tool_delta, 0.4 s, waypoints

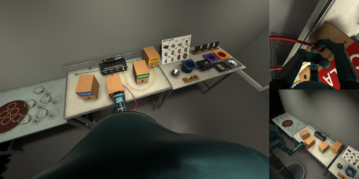R -145 804 360, -23 82 52, -32 -57 76, 23, tips 0 30 107, 16 10 154, -10 6 150. Base. Camera 1706, 0 86 52, 100 0 0

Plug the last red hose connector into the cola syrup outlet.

R501512507499499501485t500500501i482489490m515491490 B500500500
